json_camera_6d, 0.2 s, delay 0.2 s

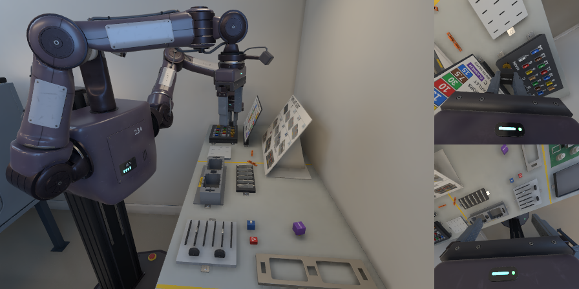R 39 -85 598, 2 90 43, -38 40 -83, 110. L 87 -123 1224, 1 90 43, -75 -28 60, 26. Base. Camera 536, -2 -90 -43
{"right": {"position": [0.039, -0.085, 0.598], "rotation": [0.927, 0.148, -0.346, -0.376, 0.402, -0.835], "gripper": 0.110}, "left": {"position": [0.087, -0.123, 1.224], "rotation": [-0.666, 0.325, -0.671, -0.746, -0.280, 0.604], "gripper": 0.026}, "base": [0.000, 0.000, 0.000]}

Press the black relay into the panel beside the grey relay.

{"right": {"position": [0.039, -0.084, 0.598], "rotation": [0.927, 0.149, -0.345, -0.376, 0.403, -0.834], "gripper": 0.110}, "left": {"position": [0.094, -0.159, 1.301], "rotation": [-0.985, 0.087, -0.150, -0.173, -0.422, 0.890], "gripper": 0.000}, "base": [0.000, 0.000, 0.000]}
